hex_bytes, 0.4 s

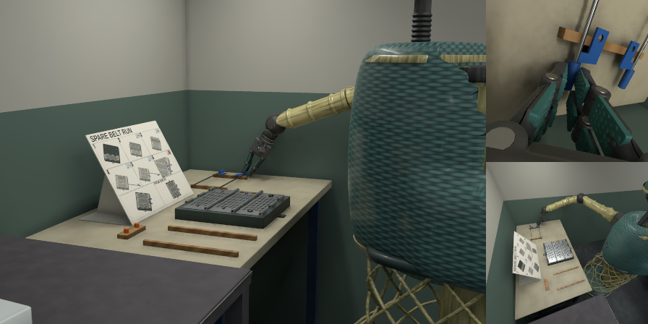R 23 470 2336, -48 86 18, -81 -51 30, 12. Base. Camera 1348, 0 18 98, 100 0 0

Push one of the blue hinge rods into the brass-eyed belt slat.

80E7CA693800800800FFD800800800
